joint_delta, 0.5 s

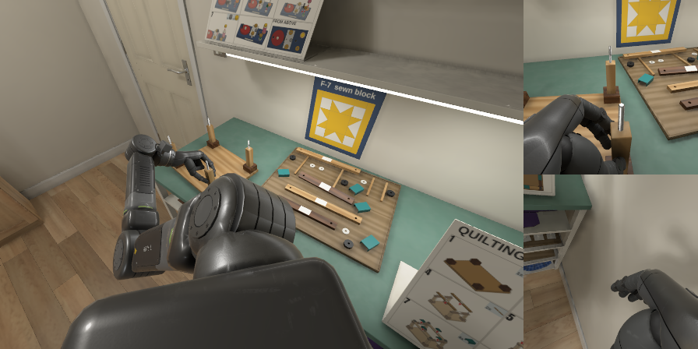R joints 119 101 -112 137 -105 82 -133, 277 -377 204, -25 4 -97, 95 -16 -26, 96, tips 15 -12 123, 21 106 124, 4 106 125, -13 107 122, -28 104 102. L joints -43 17 104 81 90 -93 -26, -78 637 103, 47 -34 -81, -65 -76 -5, 16, tips 15 -30 124, 24 -61 125, 6 -60 125, -10 -43 56, -22 -42 51. Torso joints 365. Base. Head 79 44. Camera 4 81 621, 14 71 -69, 98 -19 0

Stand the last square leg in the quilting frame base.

R500500500501500500501500 L513494488481491513476485t502485496i499507498m500509496r500501500l500500500 B500500500
